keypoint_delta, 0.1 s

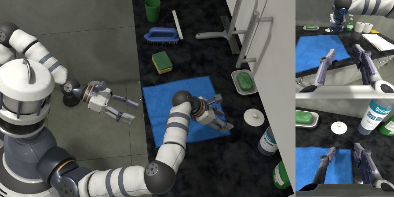R 248 1001 538, 70 71 6, 19 -10 -98, 54. L -88 934 543, 91 32 -27, -23 -16 -96, 54. Camera 1972, -3 84 54, 100 3 0

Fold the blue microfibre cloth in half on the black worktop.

R503511497498500497499500506 L542519464507522526487522530
